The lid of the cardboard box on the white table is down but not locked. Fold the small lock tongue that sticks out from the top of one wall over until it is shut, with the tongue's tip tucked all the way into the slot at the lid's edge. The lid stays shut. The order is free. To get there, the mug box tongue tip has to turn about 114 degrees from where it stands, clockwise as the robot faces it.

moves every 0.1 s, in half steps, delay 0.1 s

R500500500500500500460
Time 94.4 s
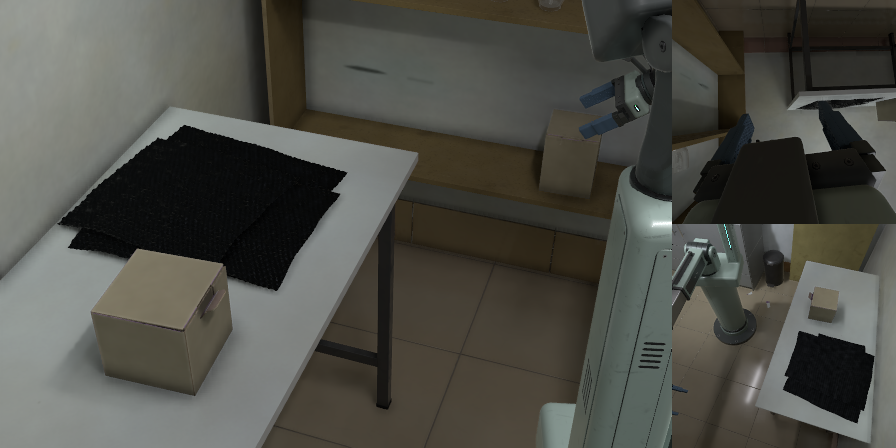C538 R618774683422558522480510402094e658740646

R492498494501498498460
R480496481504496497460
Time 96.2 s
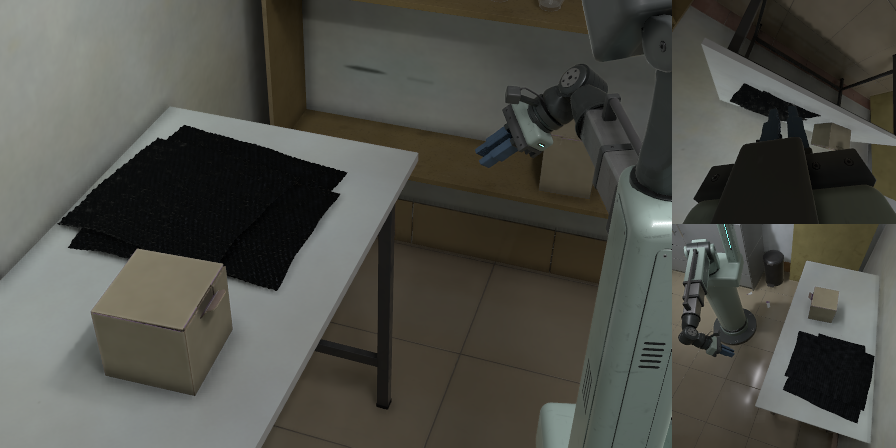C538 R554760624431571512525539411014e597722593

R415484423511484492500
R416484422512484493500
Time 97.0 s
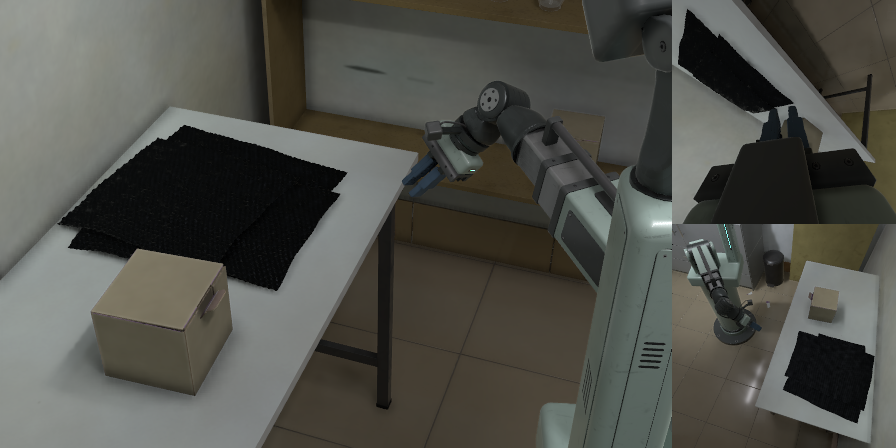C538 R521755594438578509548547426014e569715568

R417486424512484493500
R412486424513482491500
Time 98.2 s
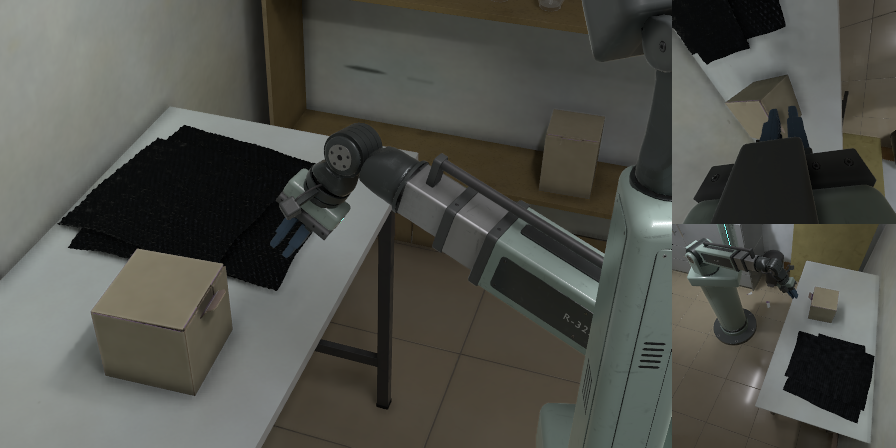C538 R467748547451586512577549459014e517705528

R419514438511486492500
R431520449510488494500
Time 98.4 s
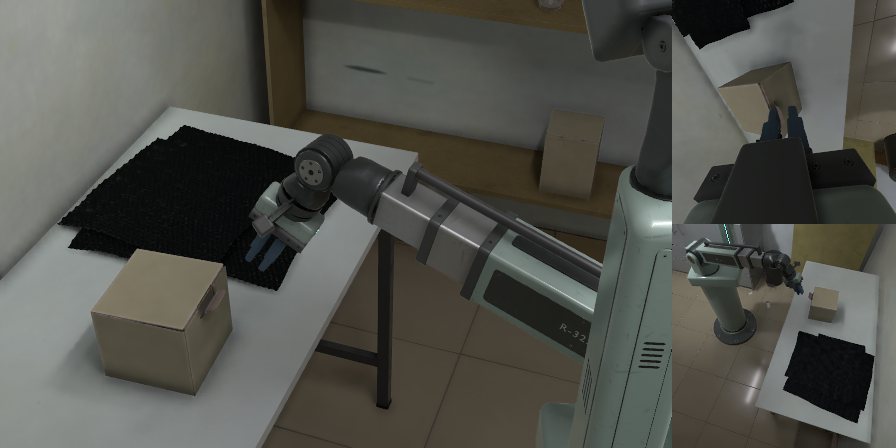C538 R456750539454588513581548467014e504705519

R451524468506490496500
R470524483504492497500
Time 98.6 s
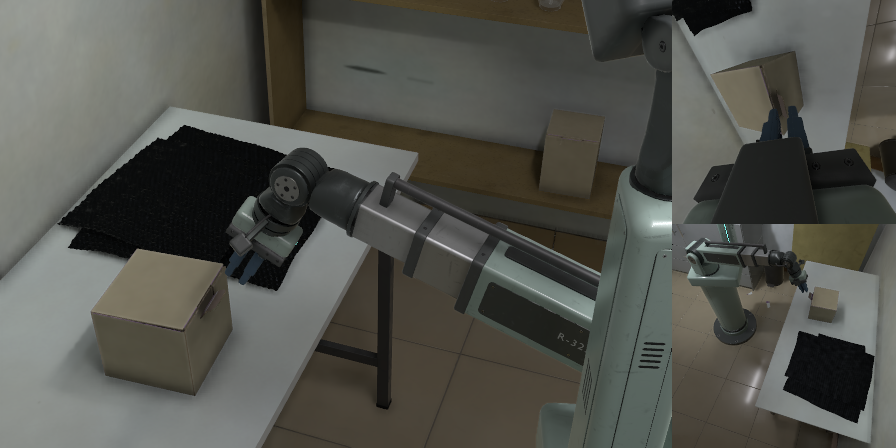C538 R450752535455588514583547471014e498707516

R485518495
R494508499
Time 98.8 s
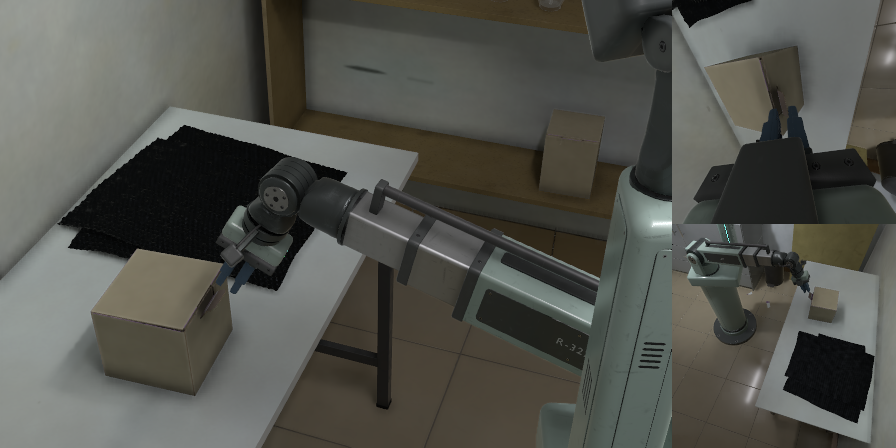C538 R448754534455588514584547473014e496709515

hold
hold
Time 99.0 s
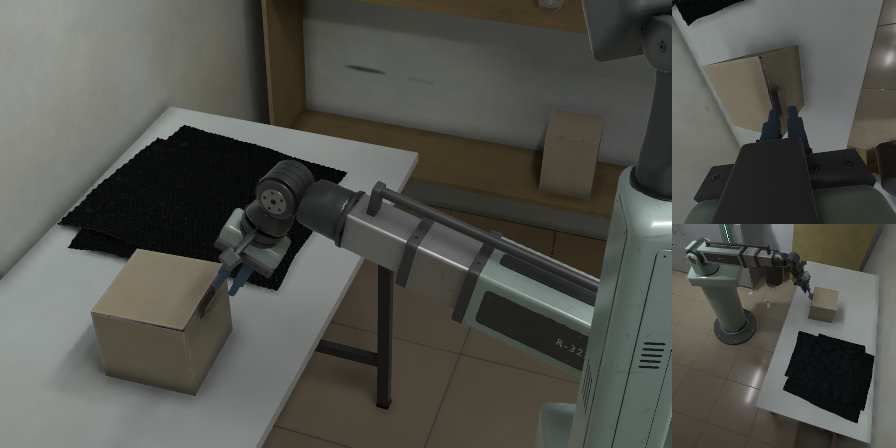C538 R448755534455588514584547473014e496709515

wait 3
R496510500
R491522500
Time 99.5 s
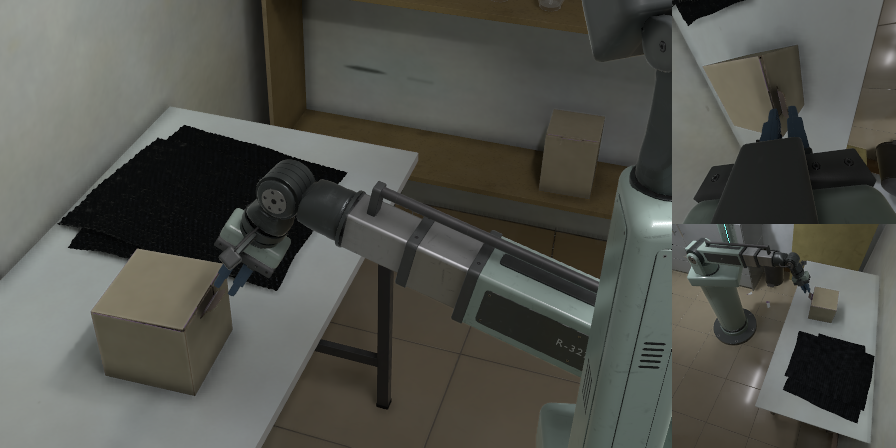C538 R448755534455588514584547473014e496709515

R487530500
R485532504501500498500
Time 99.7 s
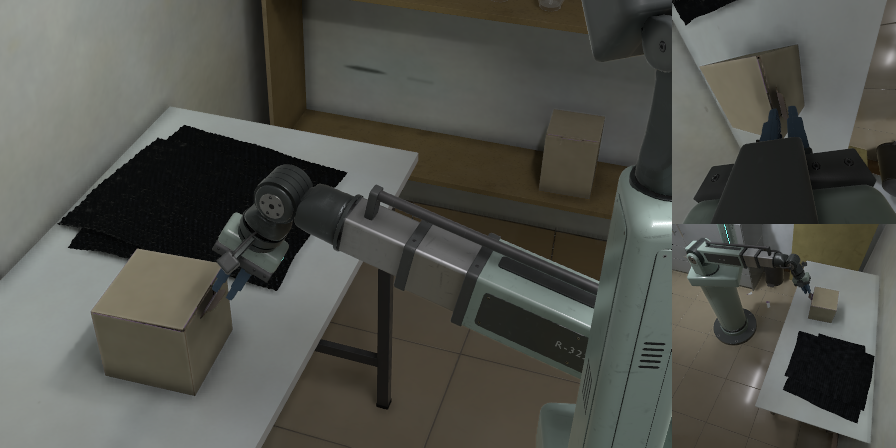C538 R447758534455588514584547473014e495712515

R485528504
R487524505501500498493
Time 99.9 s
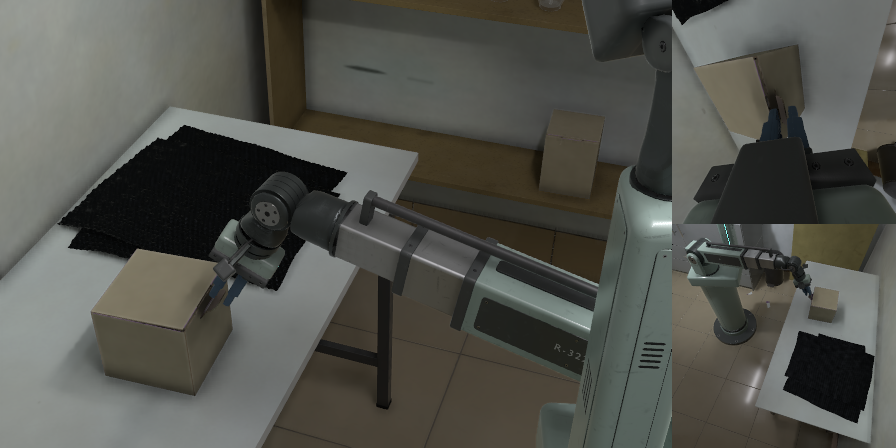C538 R445761535456588514584547473014e494713515

R488514503497500492500
R490506502494500484500
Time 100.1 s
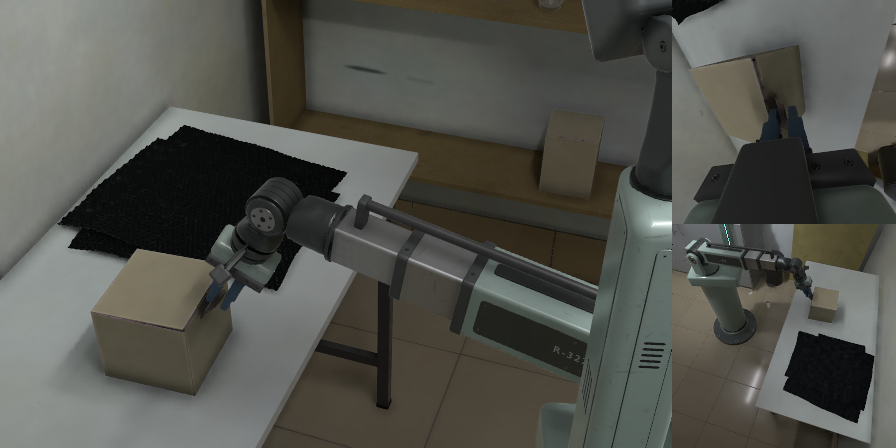C538 R444763535456589514585546473014e492715516

R493502501492500476500
R500502500491500469500
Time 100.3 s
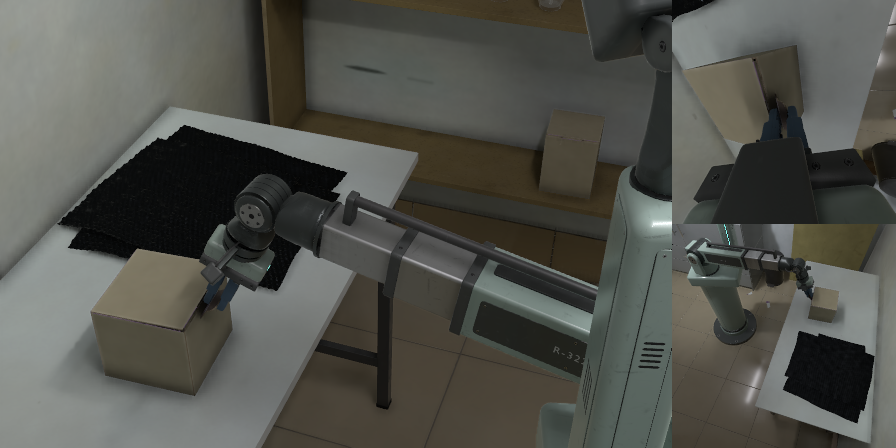C538 R443763535465593511589537472007e486714518

R502504501490500466500
R503502499489500468500
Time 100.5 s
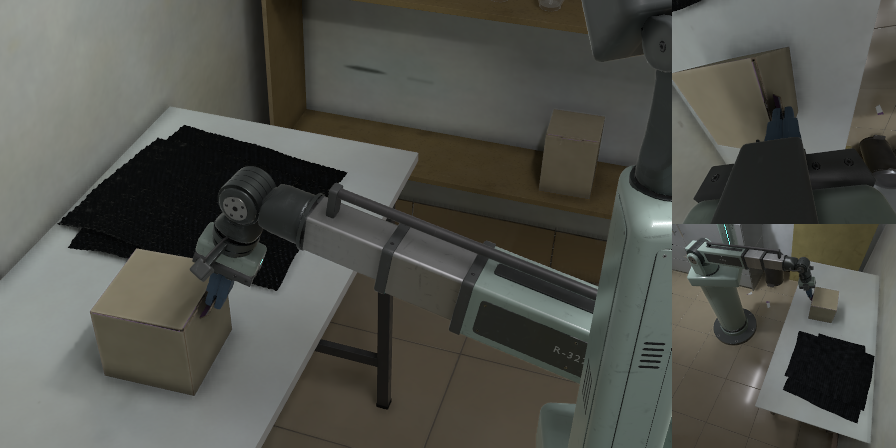C538 R443764535474596509592528471004e483713519

R498498499493500481500
R496494500497500492500
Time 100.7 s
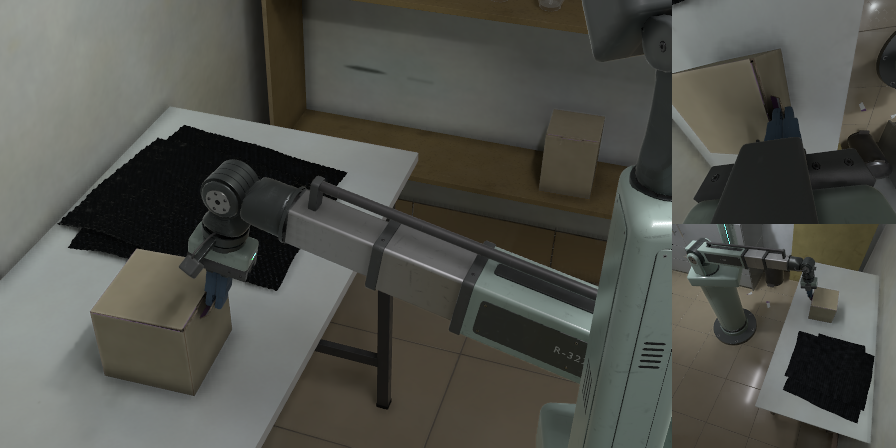C538 R443763535484599505594516470004e475711522

R497490501501500503500
R496488503503500508500
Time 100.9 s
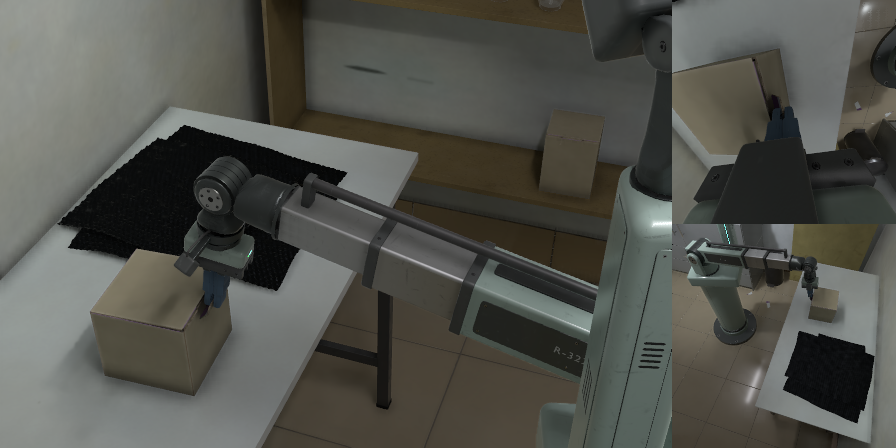C538 R443763535484599505594517470004e474710522

R495490502505500513500
R489492504507500519500
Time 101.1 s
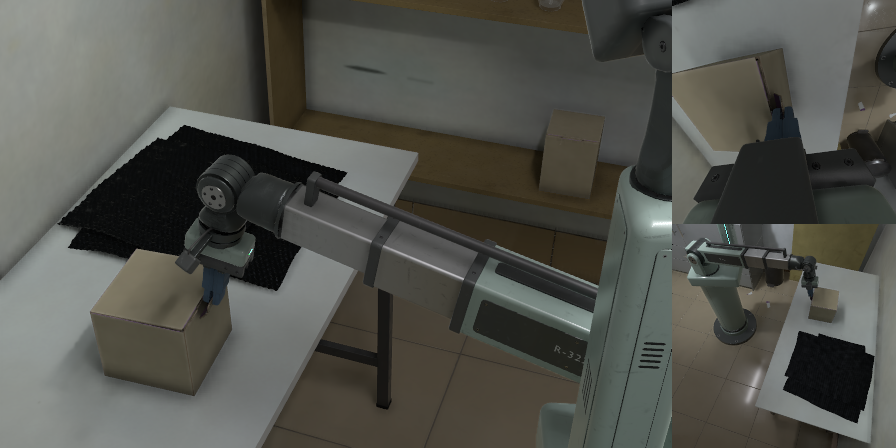C538 R443762535482598506594519470004e475710522

R492488503506500520500
R497482501505500518513
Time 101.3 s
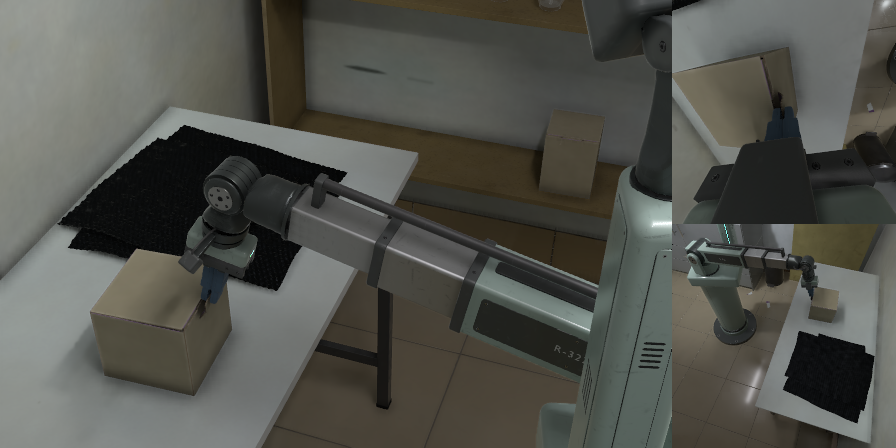C538 R441760536473596509591528471004e479710520

R508482497506500516500
R516488494506500516500
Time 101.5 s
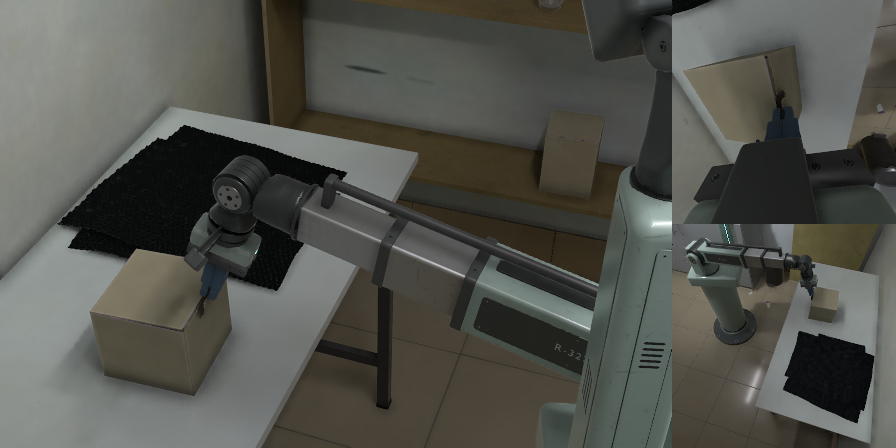C538 R441759536469595510590533471004e481709520

R523498493506500516500
R524506492504500515500
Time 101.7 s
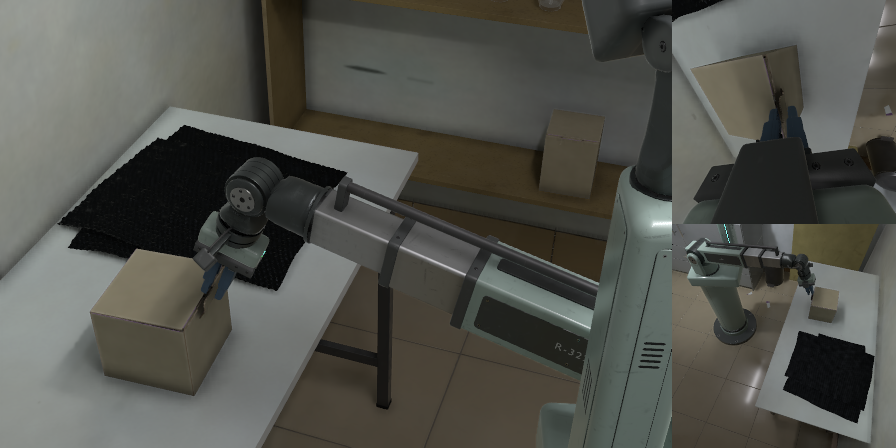C538 R444758535462592512587540472017e488710517

R516508494502500510500
hold
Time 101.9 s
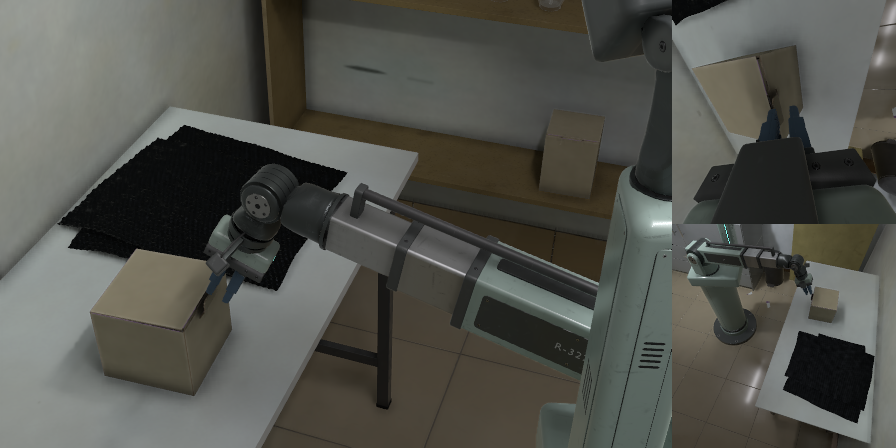C538 R446759534458590513586544473017e492711516

R500500500
hold
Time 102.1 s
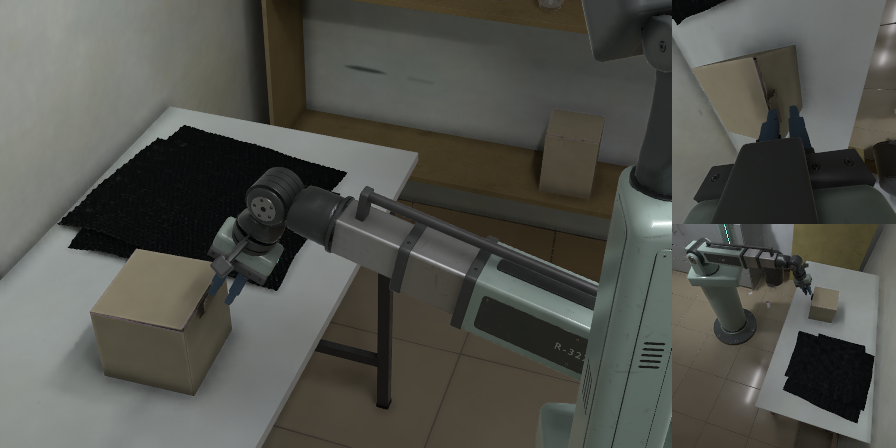C538 R446759534458590513586544473017e492712516

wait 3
R496506500502500505500
R493512501504500511500
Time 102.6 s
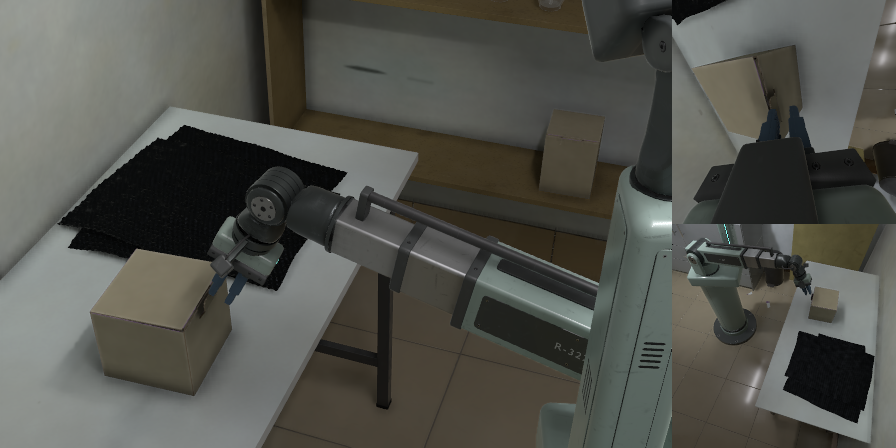C538 R446759534458590513586544473017e493712516

R493514501506500512500
R495512502506500512500
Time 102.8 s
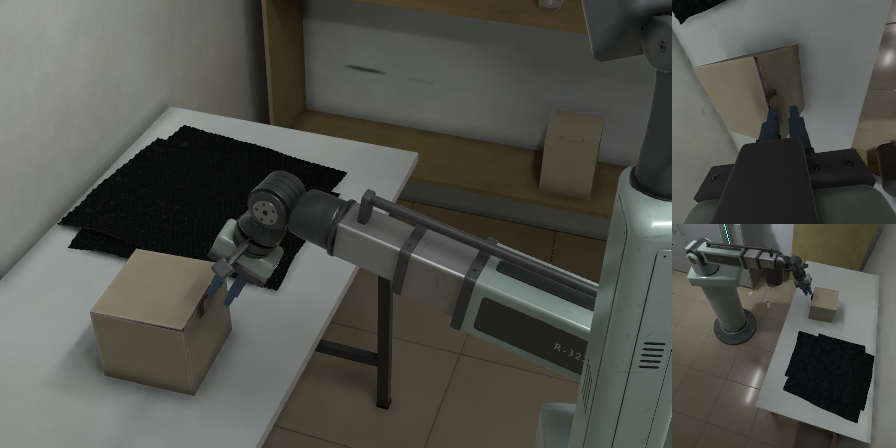C538 R445760534454588515584548473017e494714515

R492514503506500520500
R490514502509500531500
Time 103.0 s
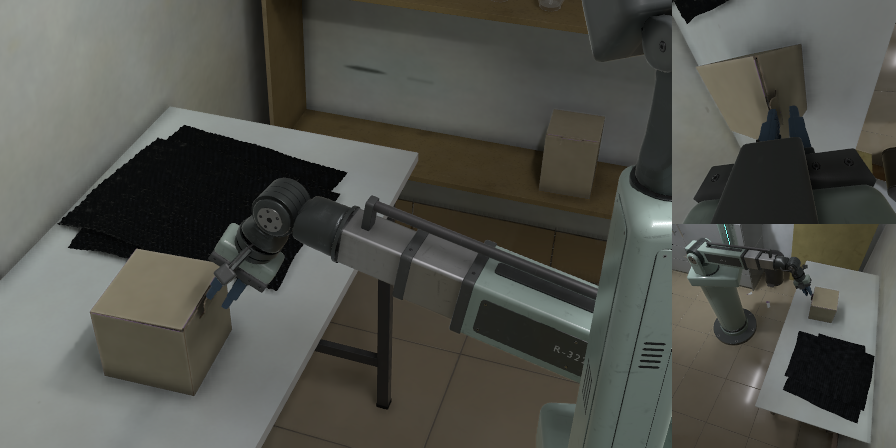C538 R445761535450585516581553474017e497717514

R490514502511500537500
R492512503512500539500
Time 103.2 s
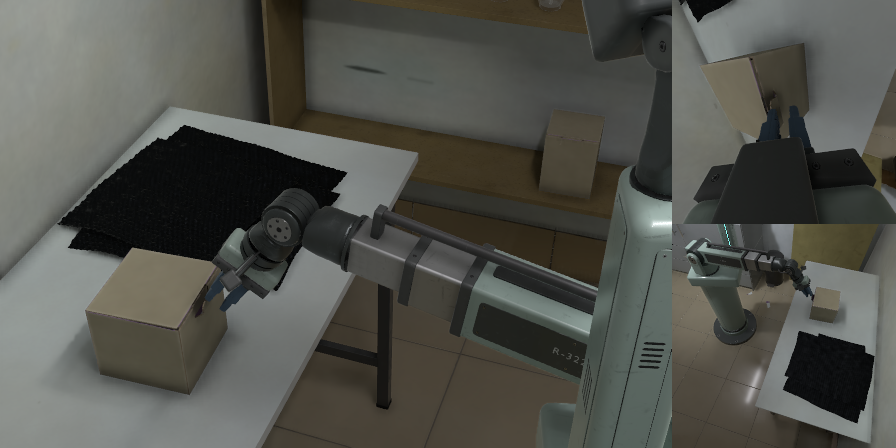C538 R443763535440578519574563477017e502723512

R491508505512500539500
R494506504513500537493
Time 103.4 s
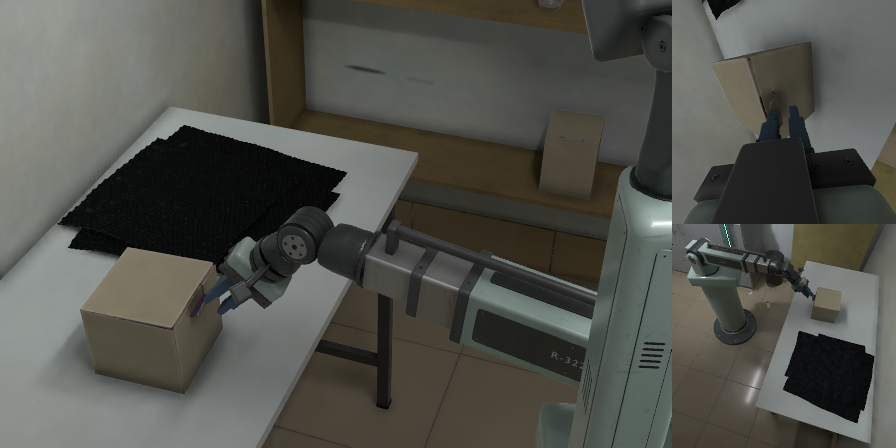C538 R443764535432570522567571479017e504726511

R497504501508500529500
R500500500506502516500
